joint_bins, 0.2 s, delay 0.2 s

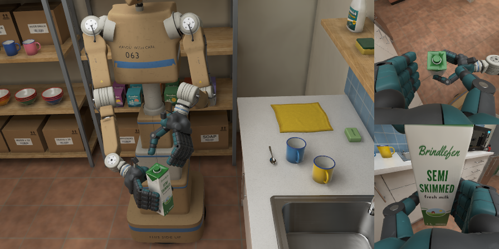R joints 41 -6 24 103 -42 -29, 684 120 925, 53 82 -20, 84 -54 1, 63, tips 0 -46 180, 43 43 183, 14 43 183, -14 43 183, -43 43 183. L joints 26 12 105 29 -88 74, 641 150 1103, 57 -37 -73, -55 -84 0, 99, tips 0 64 180, 43 -61 183, 14 -61 183, -14 -61 183, -43 -61 183. Torso joints 670. Camera 1747 370 2034, -81 -9 -58, -6 100 -7

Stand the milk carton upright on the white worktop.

128 128 127 129 128 127 79 128 128 128 128 128 128 128 128 128 128 128 128 128 128 128 127 120 110 121 147 119 124 128 121 128 128 136 128 128 136 128 128 136 128 128 136 128 128
